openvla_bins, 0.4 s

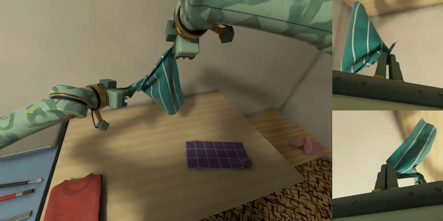R 30 -184 425, -17 -3 99, 2 100 3, 2. L -133 -70 508, 42 -25 87, -89 -28 35, 8. Base. Head 0 42. Camera 1403, 0 -74 -67

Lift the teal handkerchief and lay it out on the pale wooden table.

128 128 128 128 128 128 7 155 147 145 148 148 134 10 128 128 128 128 128
